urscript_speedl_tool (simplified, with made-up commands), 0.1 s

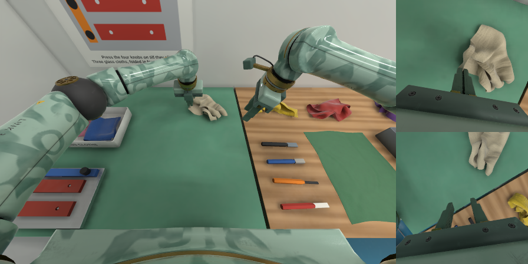R 168 328 310, -25 96 8, 34 0 94, 40. L -36 423 459, 1 98 21, 100 -1 0, 2. Base. Head 0 55. Camera 1291, 0 82 57, 100 0 0

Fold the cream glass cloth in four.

right: speedl(in_tool([0.000, 0.000, 0.000, 0.00, 0.00, 0.00]), a=5)
right: rq_move(163)
left: speedl(in_tool([0.000, -0.009, -0.057, 0.00, 0.00, 0.00]), a=5)
left: rq_move(246)
set_base([0.000, 0.000, 0.00])
set_head([0.00, 0.00])
